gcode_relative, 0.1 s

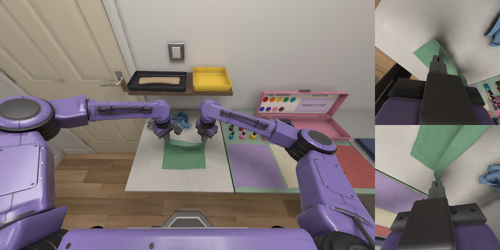R 495 -90 128, 0 0 -100, 70 71 -1, 2. L 494 108 127, -1 0 -100, 69 -72 -1, 2. Base. Head 0 50. Camera 127 0 679, 64 0 -77, 0 -100 0

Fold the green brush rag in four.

T1 G91 G1 X5.5 Y0.3 Z-5.7 A0.0 B0.0 C0.0 S0.0
T2 G91 G1 X5.6 Y0.8 Z-6.0 A0.0 B0.0 C0.0 S1.2
